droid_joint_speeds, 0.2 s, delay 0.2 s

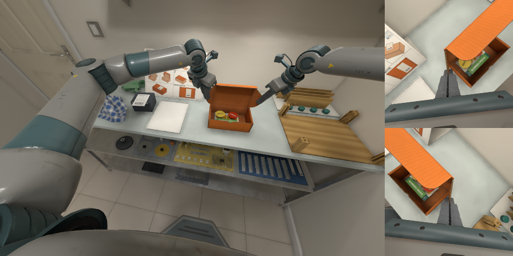R joints 111 43 -116 95 -81 54 9, 727 -233 997, 33 24 -91, 63 -77 3, 2. L joints 90 25 -83 94 -104 77 34, 718 37 997, 35 -22 -91, -58 -82 -2, 2. Torso joints 673. Base. Head 10 48. Camera 134 13 1396, 66 12 -75, 17 -98 0

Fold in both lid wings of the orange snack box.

[0.08, -0.16, -0.10, 0.17, -0.36, 0.09, 1.17, 1.00, 0.02, -0.19, -0.04, 0.01, -0.20, 0.25, 0.88, 1.00, 0.000, 0.000, 0.000, 0.00, 0.00, 0.00]
